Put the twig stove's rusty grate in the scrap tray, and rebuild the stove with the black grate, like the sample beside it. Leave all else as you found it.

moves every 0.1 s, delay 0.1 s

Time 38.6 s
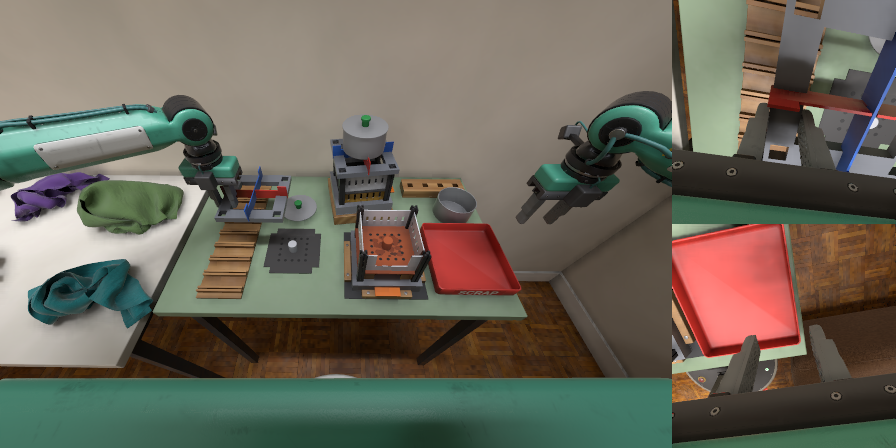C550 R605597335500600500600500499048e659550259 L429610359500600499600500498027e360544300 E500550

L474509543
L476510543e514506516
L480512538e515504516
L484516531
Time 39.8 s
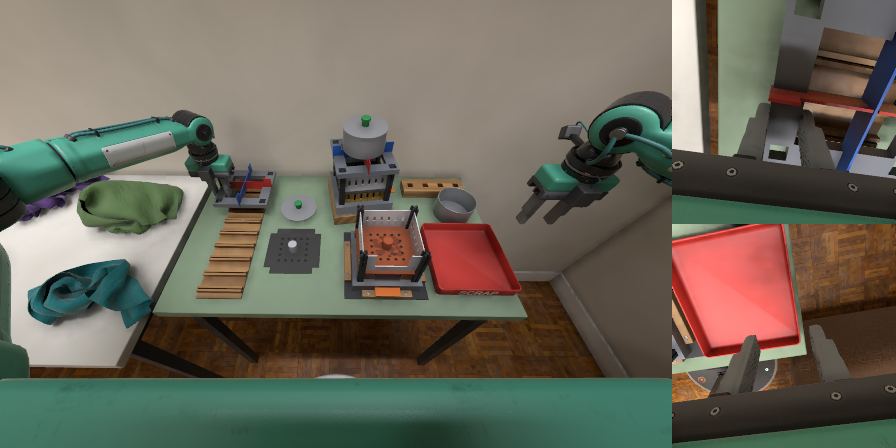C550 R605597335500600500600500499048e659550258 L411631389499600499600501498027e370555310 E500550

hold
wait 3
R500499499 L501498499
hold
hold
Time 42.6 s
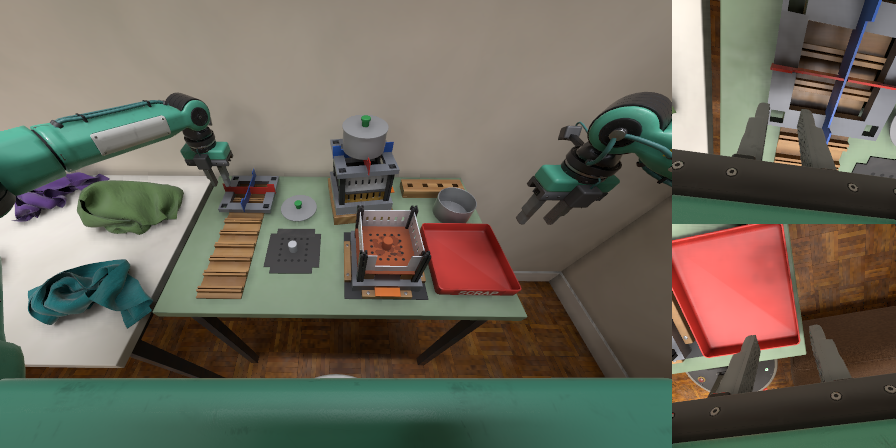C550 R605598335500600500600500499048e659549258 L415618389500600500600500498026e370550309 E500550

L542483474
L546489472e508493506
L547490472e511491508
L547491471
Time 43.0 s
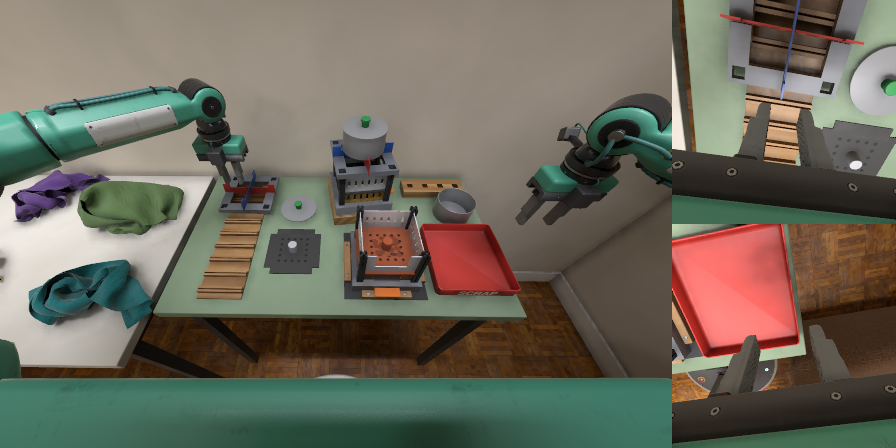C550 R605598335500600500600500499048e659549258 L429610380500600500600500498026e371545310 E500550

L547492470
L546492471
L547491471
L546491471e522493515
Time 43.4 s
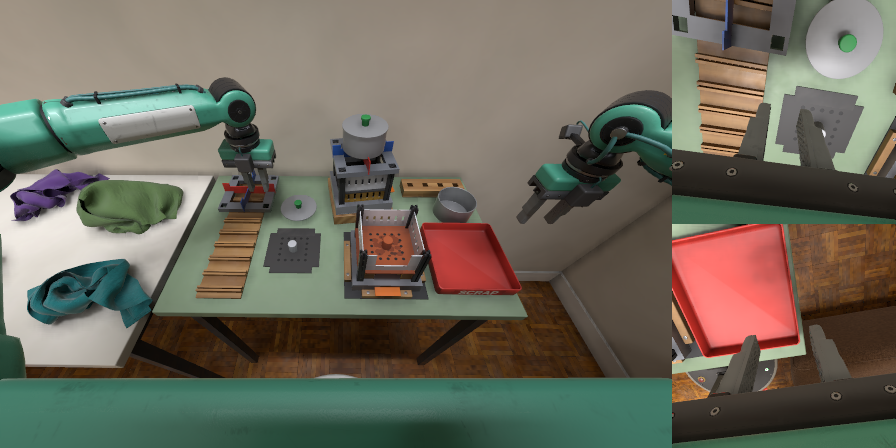C550 R605597335500600500600500499048e659549258 L452605367500600500600500498026e377541314 E500550

L546492471e524490515
L546492471
L546491471
L546490471
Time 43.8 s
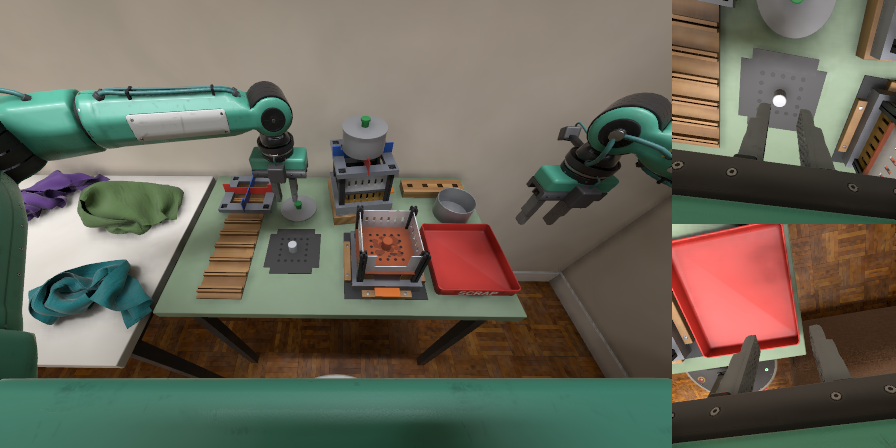C550 R605598335500600500600500499048e659549258 L472602355500600500600500498026e387538321 E500550

L546491471e535492515
L545492471e538491514
L546492471e539491513
L546491472
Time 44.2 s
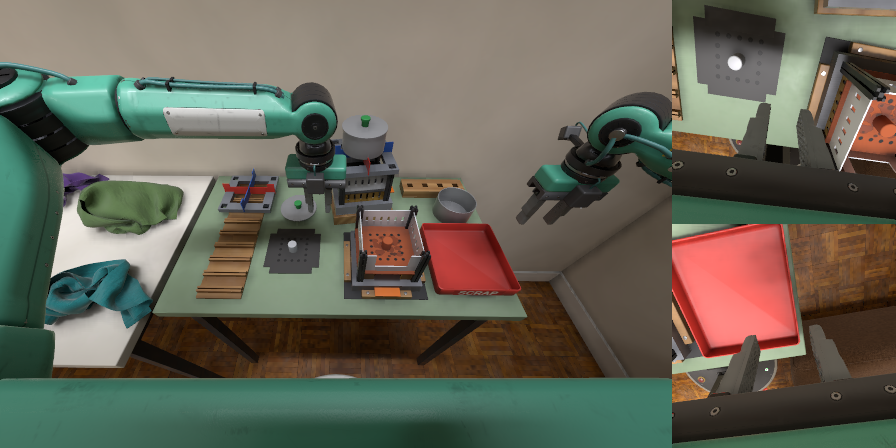C550 R605598335500600500600500499048e658549258 L492598343500600499600500498026e402535327 E500550

L543493473
L534504478
L524514484500499499500
L511518492
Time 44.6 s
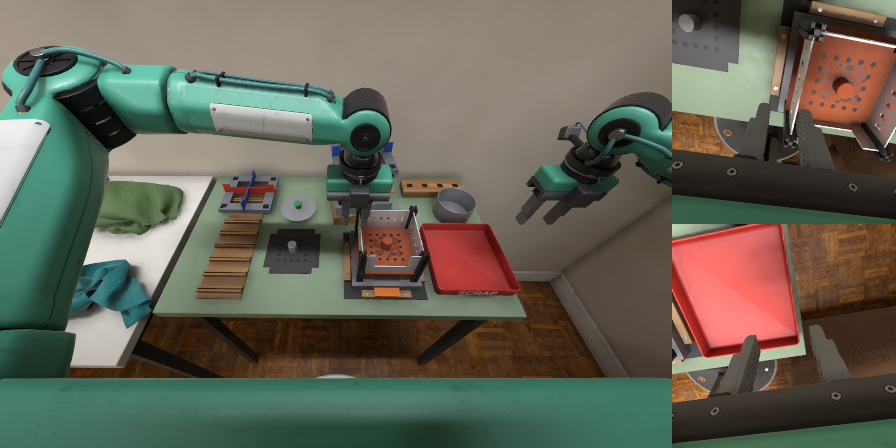C550 R605598335500600500600500499048e658549258 L510597332500600499600500497026e418533331 E500550

L503516496
L499509498
L499502499
hold
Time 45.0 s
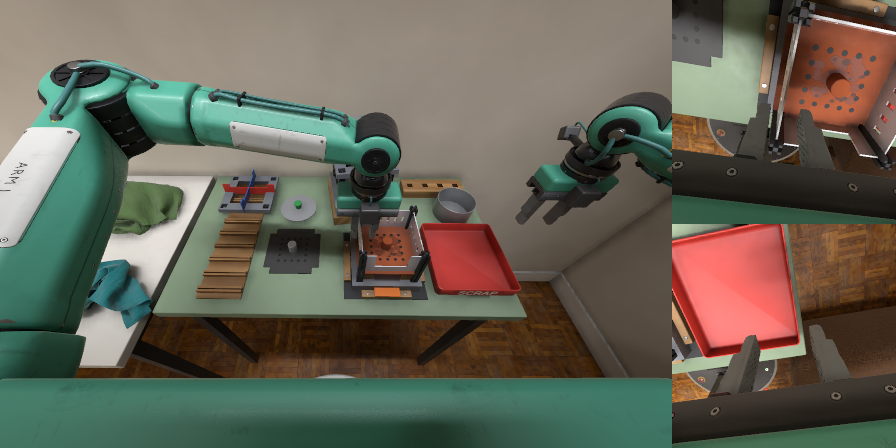C550 R605598335500600500600500499048e658549258 L513603330501600499600499499026e421536333 E500550

hold
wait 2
L498499499
hold
hold
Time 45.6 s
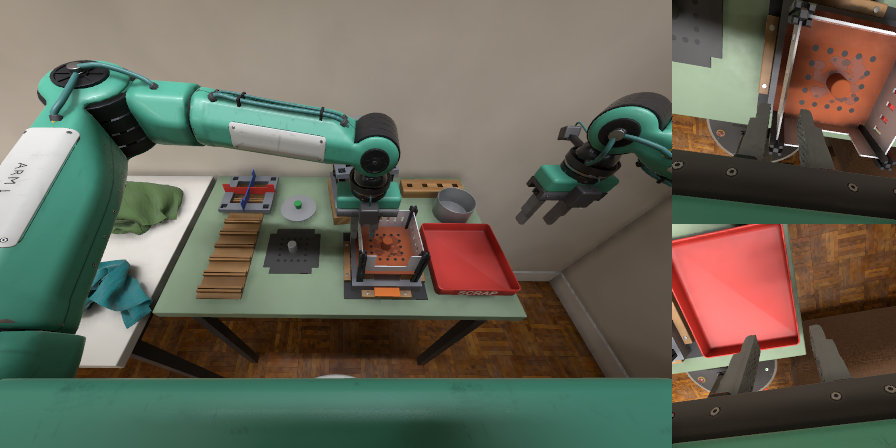C550 R605598335500600500600500499048e658549258 L513603330501600499600499498026e421536333 E500550

hold
L499505500
L499511500
L499516499
L499517499e503506501
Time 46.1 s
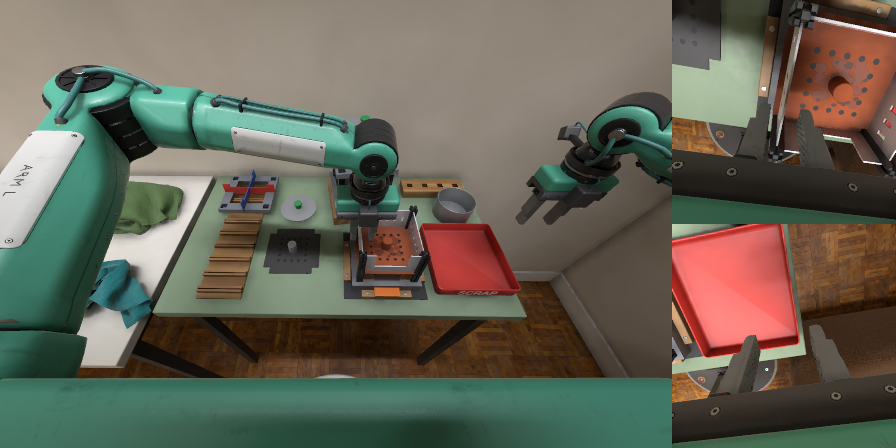C550 R605598335500600500600500499048e658549258 L513607330501600499600499498026e421538333 E500550

L499514499e503505501
L499510499
L499505498
hold
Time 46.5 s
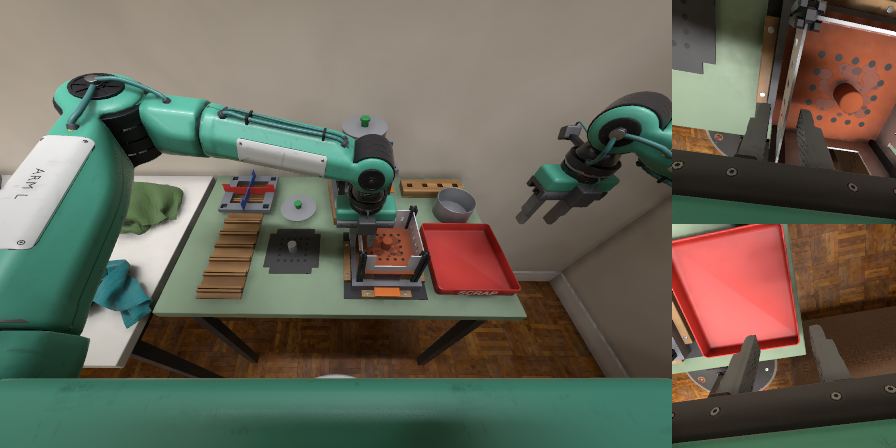C550 R605598335500600500600500499048e658549258 L513612330501600499600499498026e422540333 E500550

hold
L499499499500500500474
hold
hold
hold
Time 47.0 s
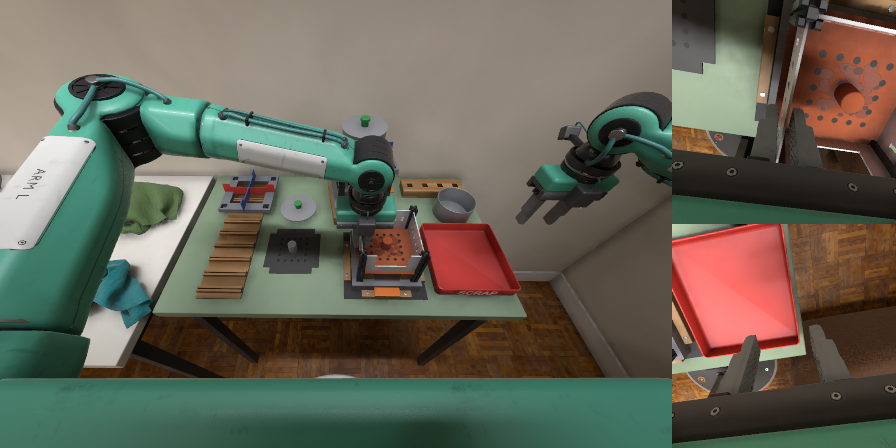C550 R605598335500600500600500499048e658549258 L513613330501600499600499498001e422540333 E500550

hold
hold
L499490499
L499480499
L499471499
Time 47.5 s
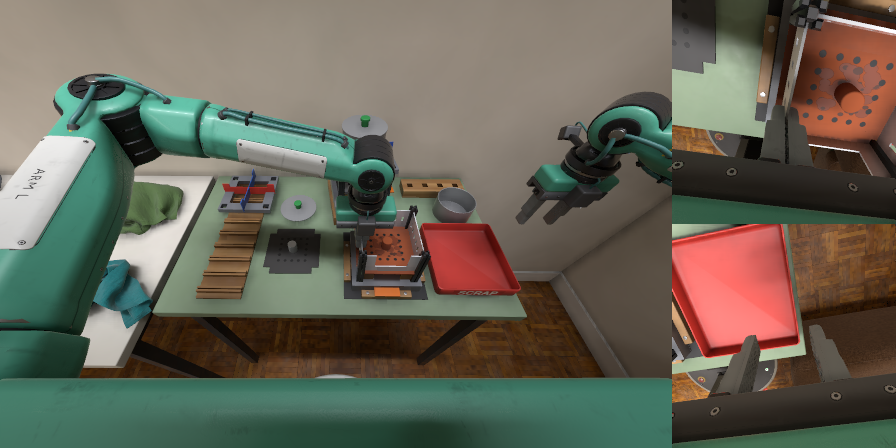C550 R605598335500600500600500499048e658549258 L513611330501600499600499498001e422540333 E500550

L499467499
L500463498
L499459498
L496453498500501500500e498474493
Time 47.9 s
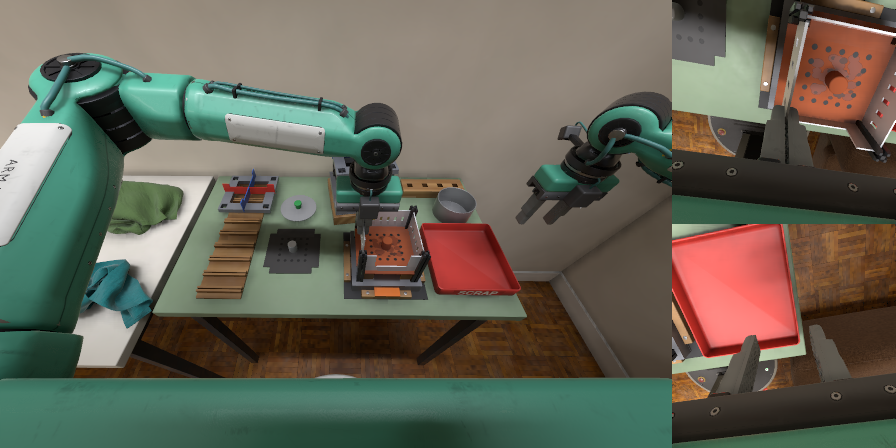C550 R605598335500600500600500499048e658549258 L513598330501600499600499498001e421533332 E500550

L493449498500503500500
L485452496500508500500
L475462495500512500500
L463480494500517500500
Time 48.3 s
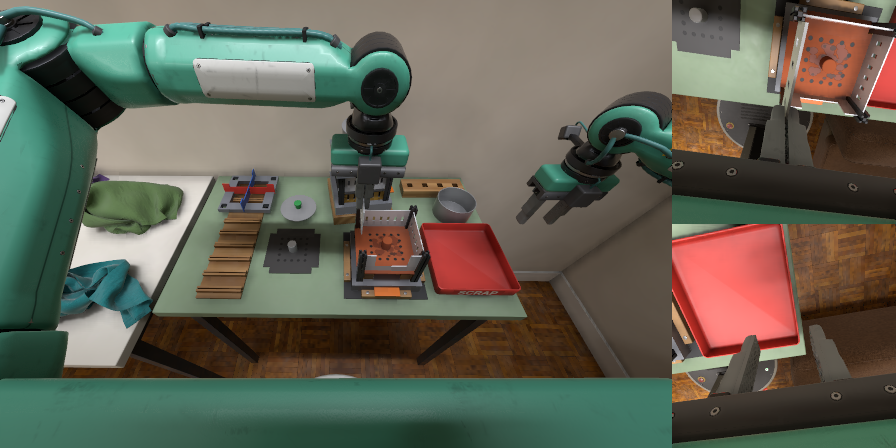C550 R605598335500600500600500499048e658549258 L510578329501600499600499493001e417523329 E500550

L454498492500522500500
L451514492500524500500
L450522494500524501500e454522488
L452524496500524501500e456521485
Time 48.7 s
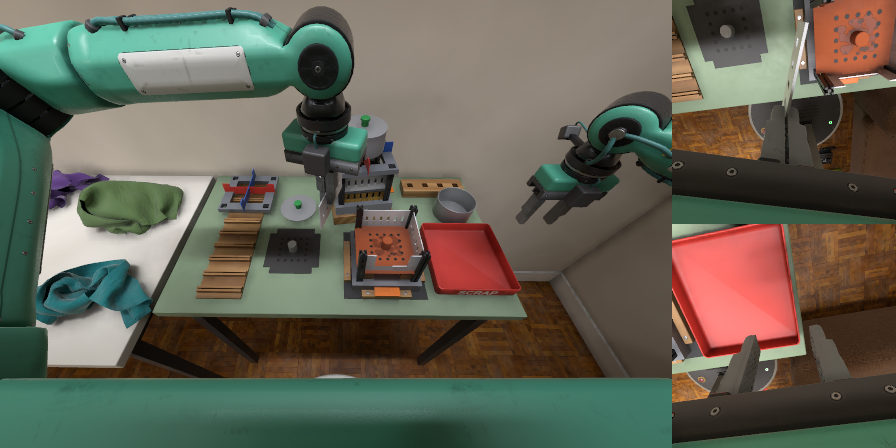C550 R605598335500600500600500499048e658549258 L495574327501600500595499468001e400526325 E500550

L452525497500524501500e454522481
L451526499500524501500
L451525502500524500500
L451525504500524500500
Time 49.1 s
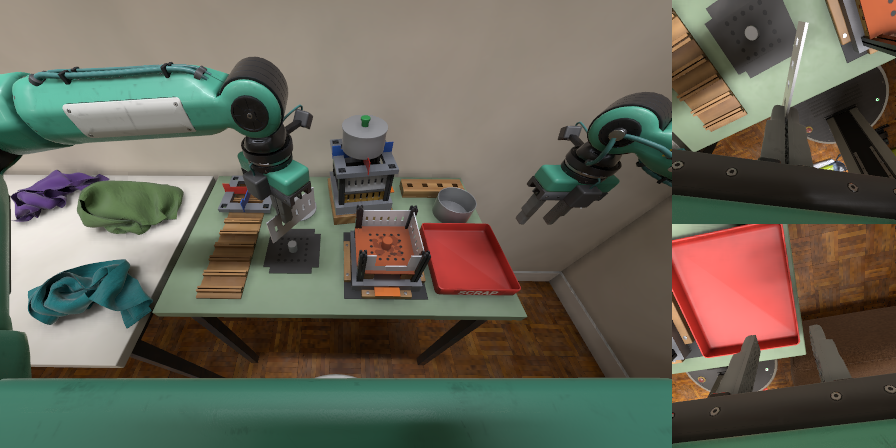C550 R605598335500600500600500499048e658549258 L475585326500600500578500437001e381536317 E500550

L451524505500524500500
L451525507500524501500
L452525508500524501500e469514467
L453524509500524500500
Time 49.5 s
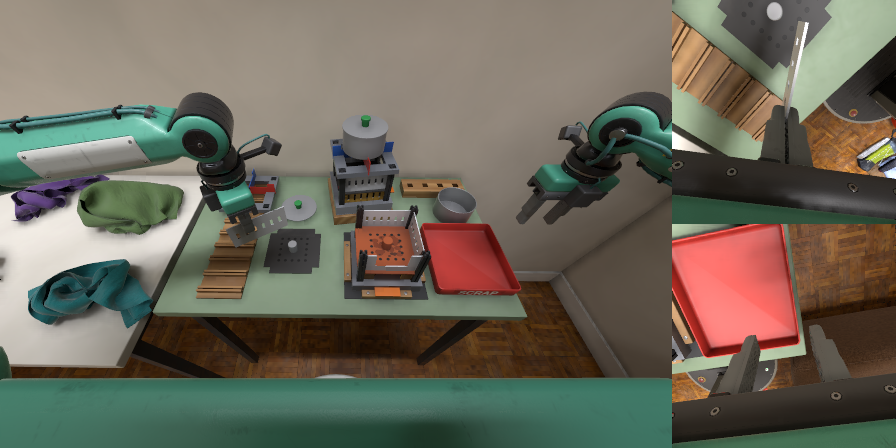C550 R605598335500600500600500499048e659549258 L452597329500600500547499412001e363546303 E500550

L454524511500524500500
L456529511500523501500
L461533511501520500500
L471537508501515500500
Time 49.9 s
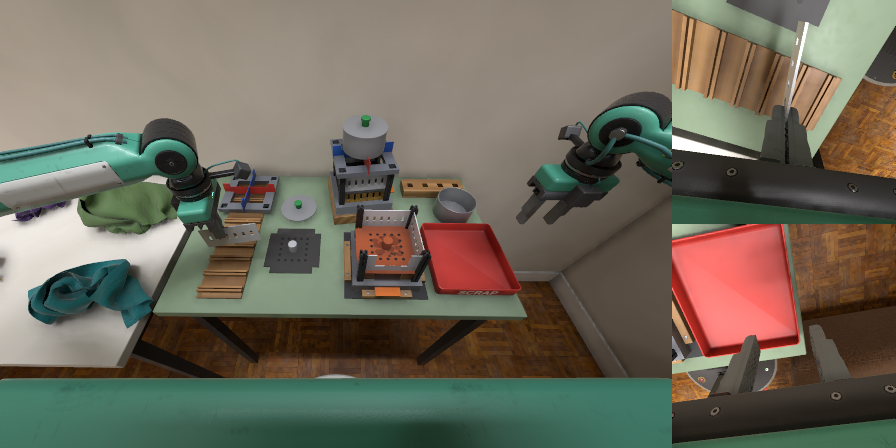C550 R605597335500600500600500499048e659549259 L433609333500600499514499401001e352552289 E500550

L481539505500510500500
L492531502
L497519500501501501500
L500508499e501500502
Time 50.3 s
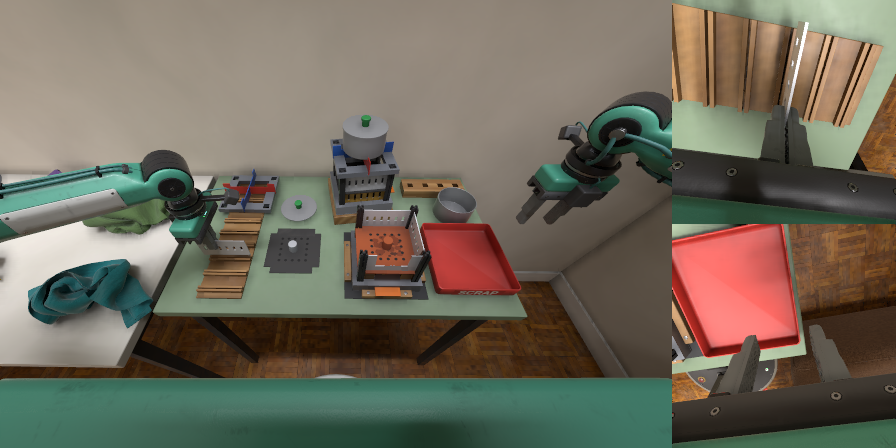C550 R606597335500600500600500499048e659549258 L424624336500600499498499400001e349558284 E500550

hold
hold
hold
hold
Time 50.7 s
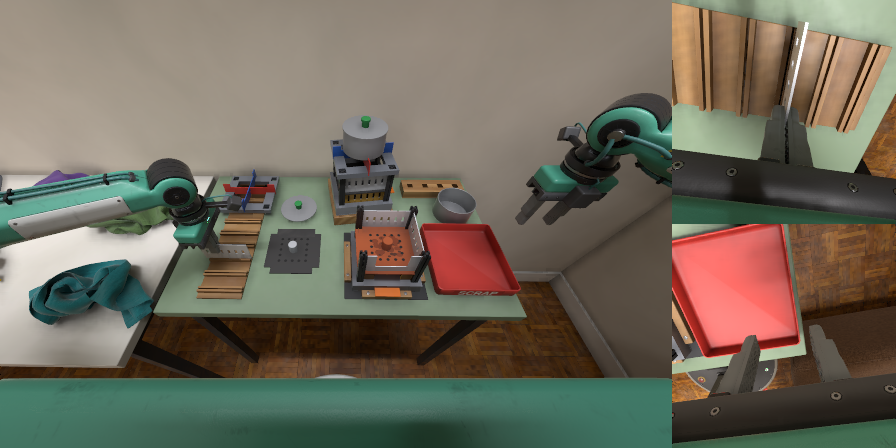C550 R605598335500600500600500499048e659549259 L424627336499600500498500400001e349558284 E500550

hold
hold
L501499499
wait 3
L499499501500500499500
L497499502
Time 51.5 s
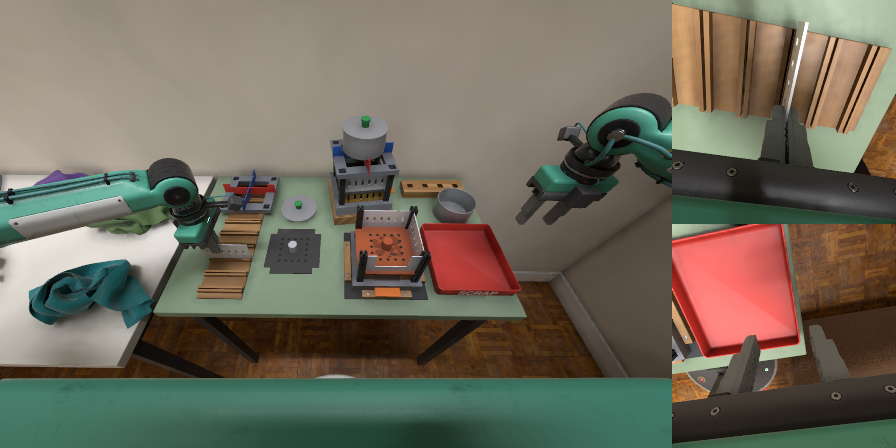C550 R605598335500600500600500499048e659549258 L424627336499600500498500400001e349558284 E500550

L497501500
L499504498
L500505498
L500504499
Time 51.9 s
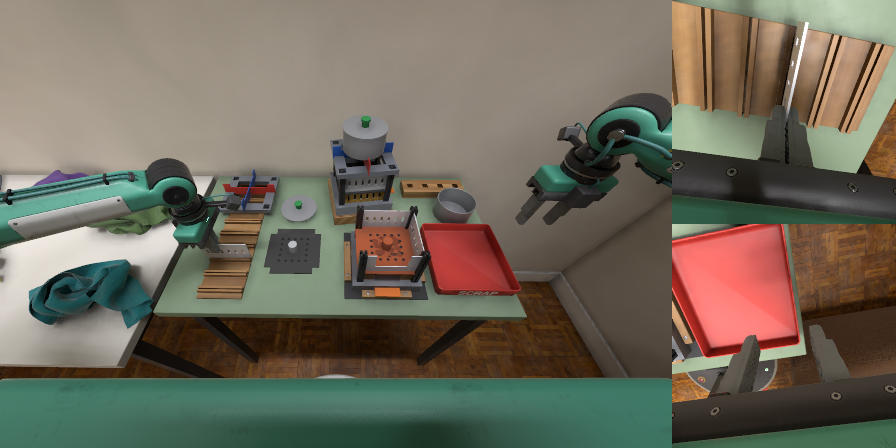C550 R605598335500600500600500499048e659549258 L423628336500600500498500400001e349559284 E500550

hold
L499501501
hold
L500501502
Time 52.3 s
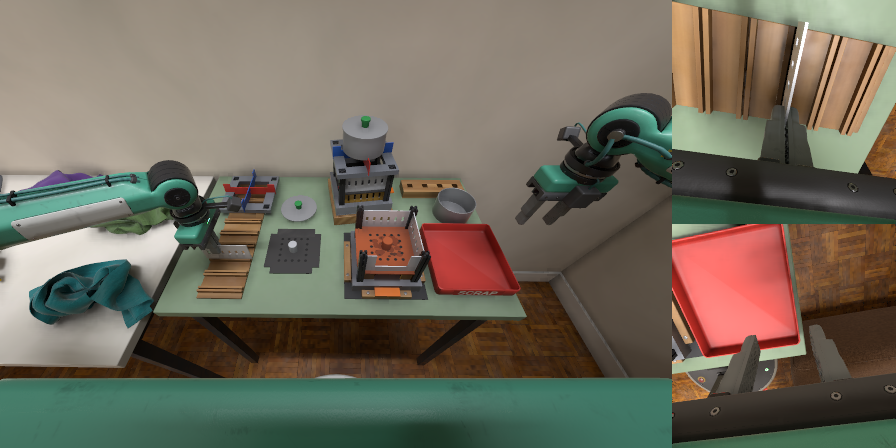C550 R605598335500600500600500499048e659549259 L423628337500600500498500400001e349559284 E500550

hold
L499502501
L499501499
L500500498
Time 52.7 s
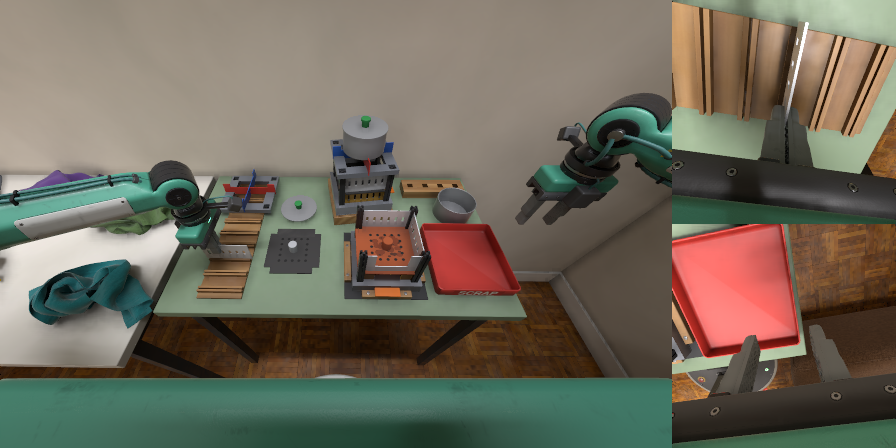C550 R605598335500600500600500499048e659549259 L423629337500600499498499400001e349559284 E500550

L500500498
hold
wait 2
L500502499
L500505499500500500525
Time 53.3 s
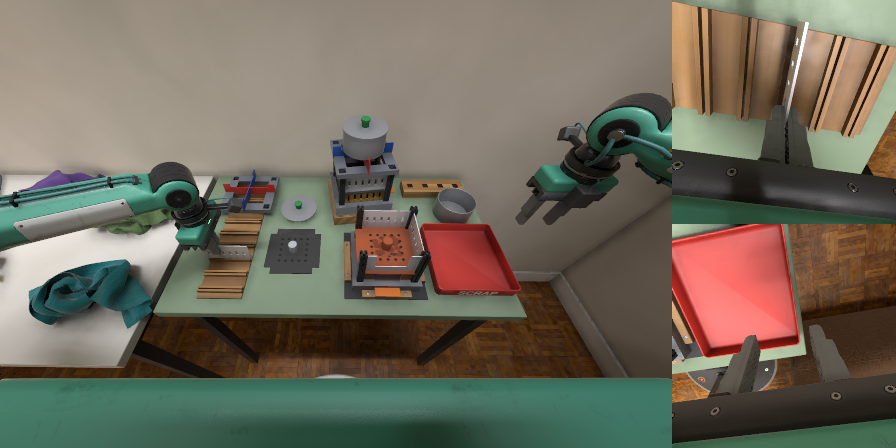C550 R605598335500600500600500499048e659549258 L423629337500600500498500400001e349559284 E500550

hold
hold
hold
hold
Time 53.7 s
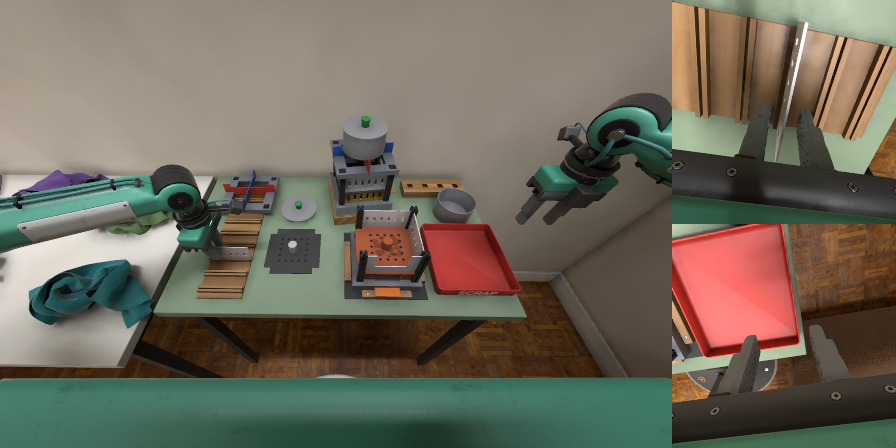C550 R605598335500600500600500499048e659549258 L423631337500600500498500400026e349560284 E500550

hold
L500489499
L500476499
L504461499
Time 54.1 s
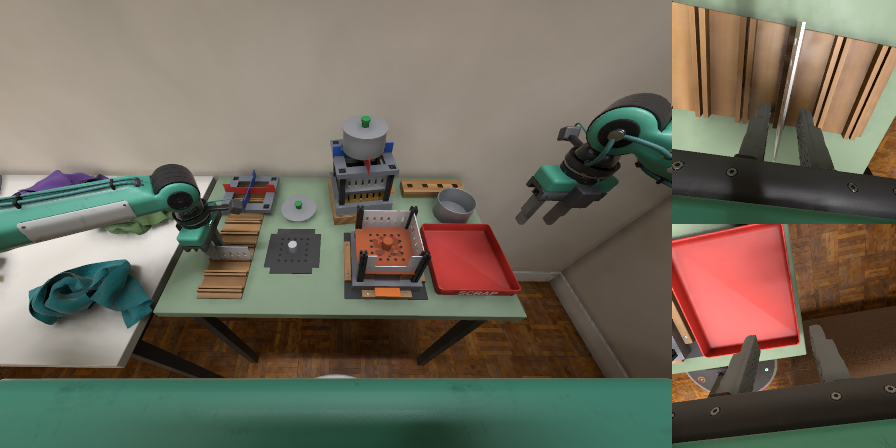C550 R605598335500600500600500499048e659549258 L423629337500600500498500400026e349559284 E500550

L510453500e503482508
L525457503
L540468505
L550480506
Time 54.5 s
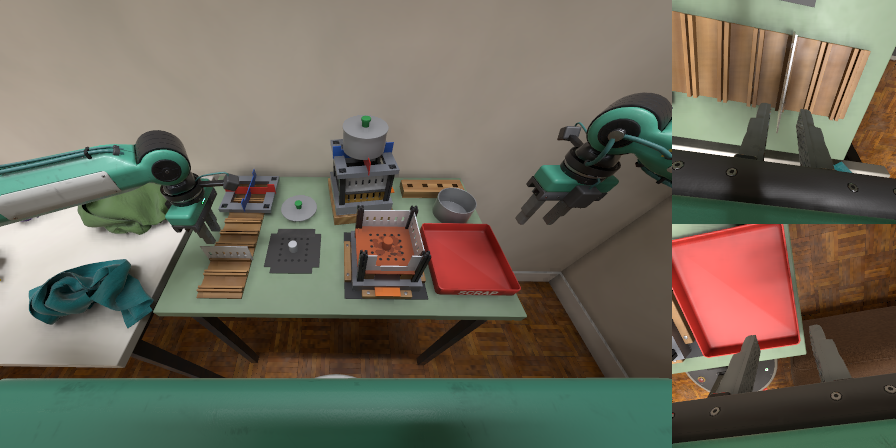C550 R606598335500600500600500499048e659549259 L426614337500600500498500400026e351553287 E500550

L554487507
L556490507e540495545
L556491507e543492542
L556492506e545494539
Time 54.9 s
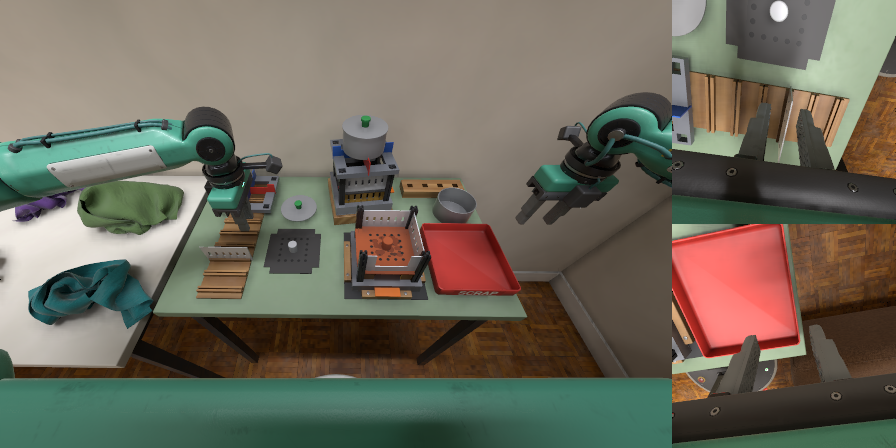C550 R605598335500600500600500499048e659549258 L448606340500600500498500400026e366550306 E500550

L555492507e546495535
L556490508e550494533
L555491507e551494529
L555491506
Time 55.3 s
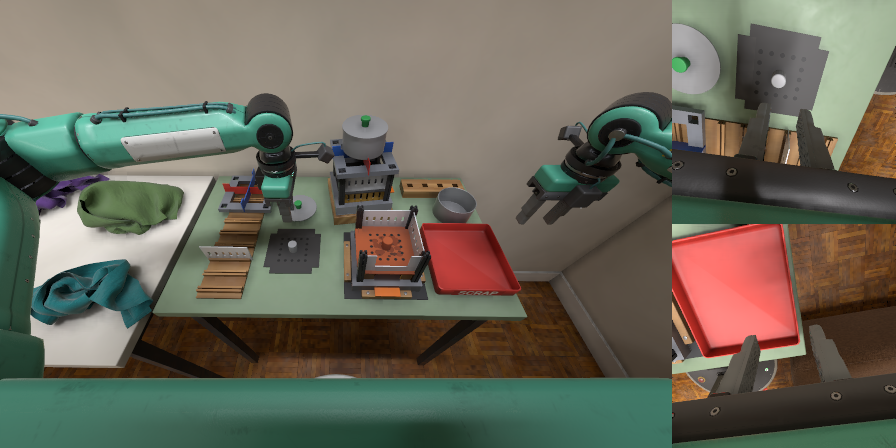C550 R605598335500600500600500499048e659549258 L472603344500600499498499400026e386547321 E500550

L554492506
L555491507
L555490508
L555490507e556494512
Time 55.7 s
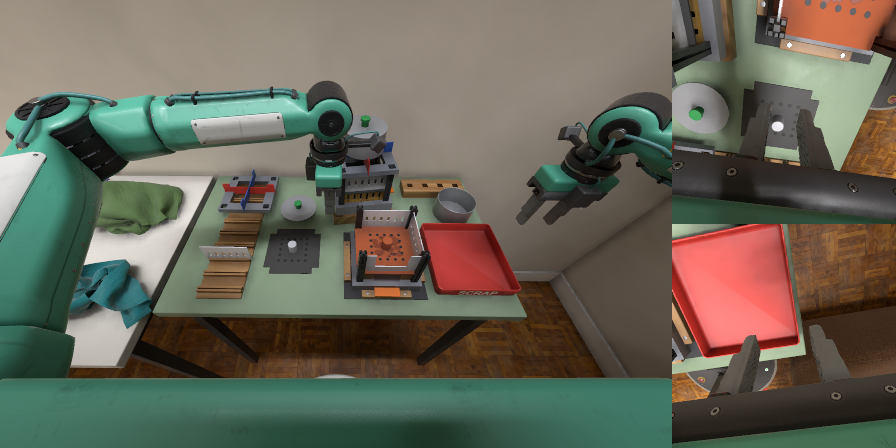C550 R605598335500600500600500499048e658549258 L498599347500600499498499400026e408545331 E500550

L552493506e552494508
L542503505e543501505
L530513504e531508503
L515518502
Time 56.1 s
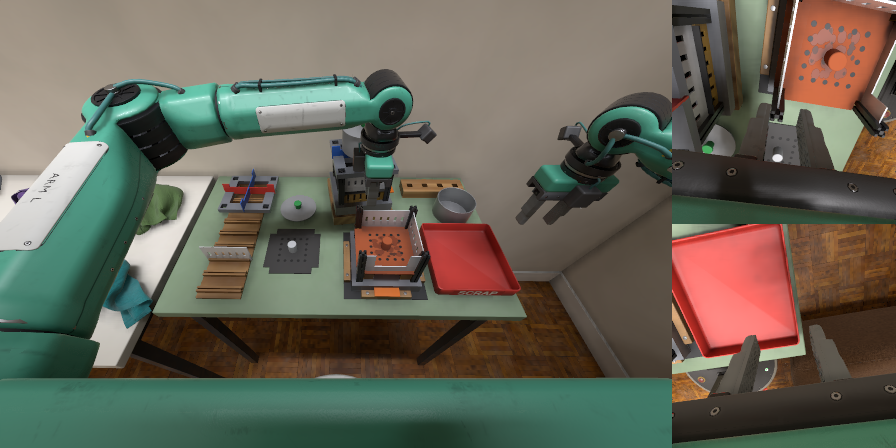C550 R605598335500600500600500499048e658549258 L520597351500600499498499400026e429544335 E500550

L504516500
L499509499
L499502499
hold
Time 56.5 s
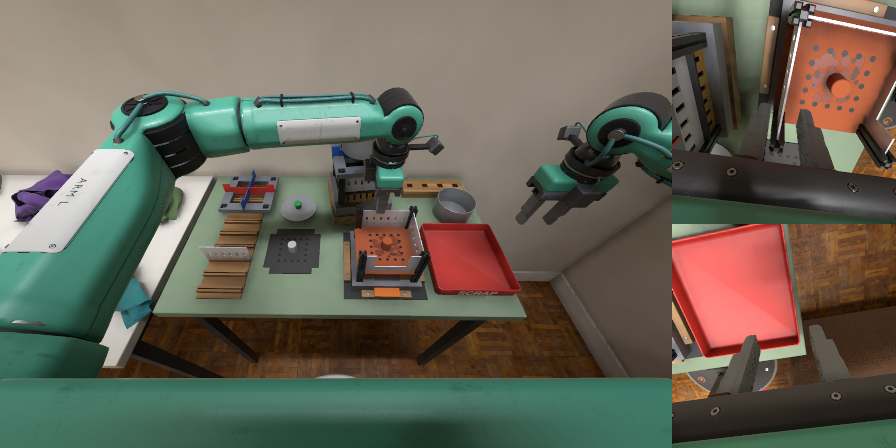C550 R605598335500600500600500499048e658549258 L524604351500600499498499400026e434547335 E500550

hold
hold
hold
L498499499
L497499499
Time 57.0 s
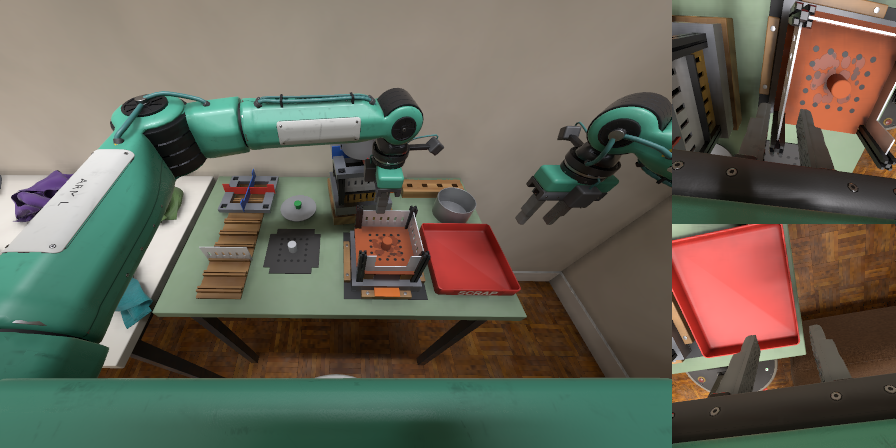C550 R605598335500600500600500499048e658549258 L525604351500600499498499400026e434547335 E500550

hold
hold
hold
L499505498
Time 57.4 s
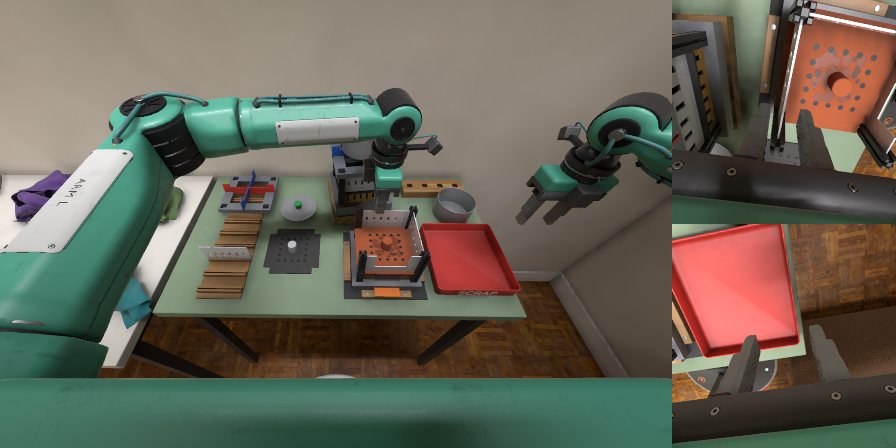C550 R605598335500600500600500499048e658549258 L524604351500600499498499400026e433547335 E500550

L499511498
L499516499
L500517500
L500515499
